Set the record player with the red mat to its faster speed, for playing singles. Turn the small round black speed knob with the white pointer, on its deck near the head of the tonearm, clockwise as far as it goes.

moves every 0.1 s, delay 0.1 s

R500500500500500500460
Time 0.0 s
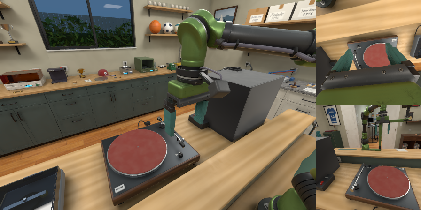C528 R519557321500600500414500449094e592515299

R502506506500501500460
R504515516500504500460
R507524526500506500500
R508532532500507500460
R509536535500508500500
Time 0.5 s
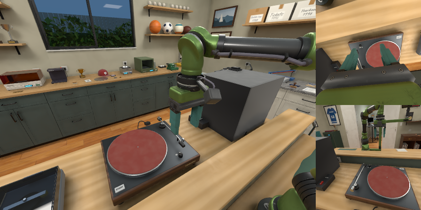C528 R521566331500600500411500455050e592515300

R509538535500509500500
R508539533500509500500
R508540531500508500500
R507541529501508500500
R507543526501508500500
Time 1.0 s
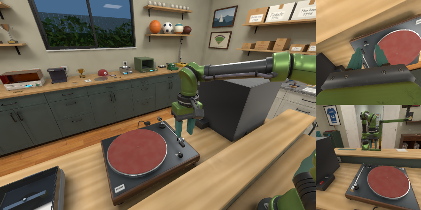C528 R526588349500600500404500470039e588517305

R506545523500509500500
R505546520500509500500
R504540515500507501500
R502530509501505501500
R501518504501503500500
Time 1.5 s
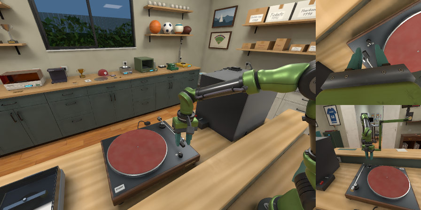C528 R528610358500600500401500484039e581520311

hold
hold
hold
hold
R499512501
R499525502
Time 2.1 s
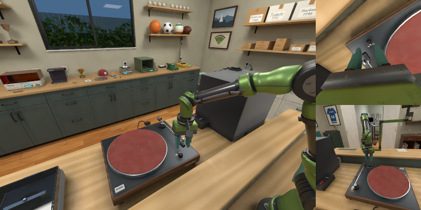C528 R528614359500600500401500485039e579520312

R499531501
R500529500
R500524500
R500517500
R500508500
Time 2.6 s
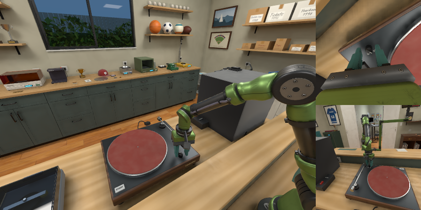C528 R528628359500600500401500485039e574524316

hold
R500500500
hold
R500500500500500500477
hold
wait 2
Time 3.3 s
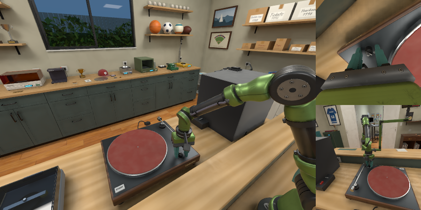C528 R528628359500600500401500485023e573524316

hold
R501500500
R501500500500502500500
R501500500500512500500
R501500500500524500500
R501500500500537500500
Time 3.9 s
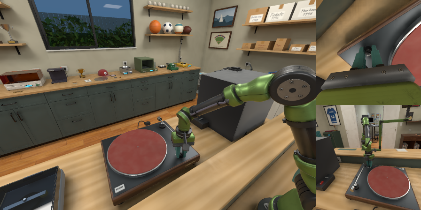C528 R528628359500600500400500497021e573524316

R501500500500547500500
R501500500500551500500
R501500500500549500500
R501500500500539500500
R501500500500527500500
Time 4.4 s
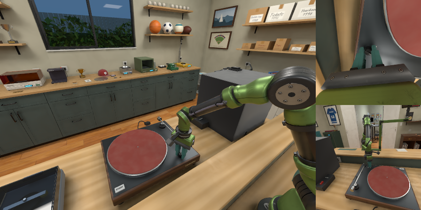C528 R528628359500600500431500572021e570525312

R501500500500514500500
hold
hold
R500500500500501500518
hold
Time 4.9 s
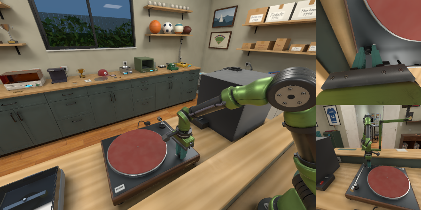C528 R528628359500600500444500583021e569525312

hold
hold
R500499500
R500491500
R500482500
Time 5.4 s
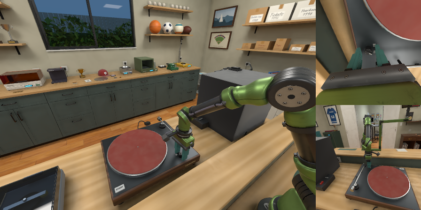C528 R528627359500600500445500583039e570524311

R500469500
R500459500
R500454500
R500454500
R500463500
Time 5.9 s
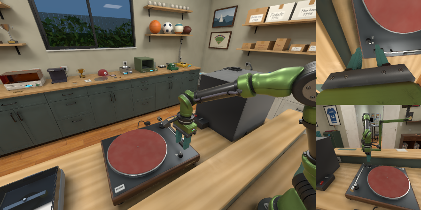C528 R528605359500600500445499583039e579520307

R500474500
R500487500
R500496500
hold
hold
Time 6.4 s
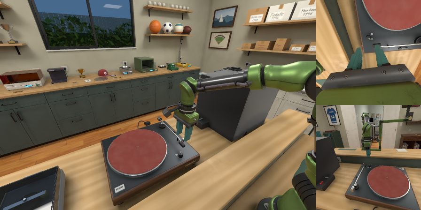C528 R528598359500600500445500583039e581519306

hold
hold
hold
hold
hold
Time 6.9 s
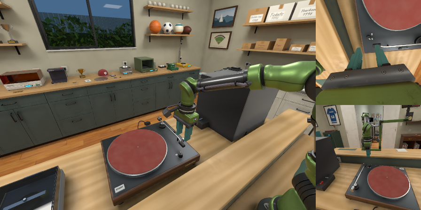C528 R528598359500600500445500583039e581519306

hold
hold
hold
hold
hold
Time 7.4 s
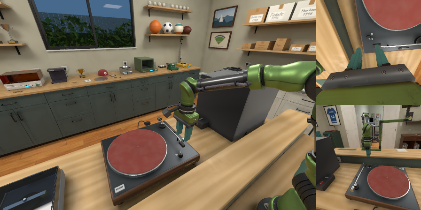C528 R528598359500600500445500583039e581519306

done
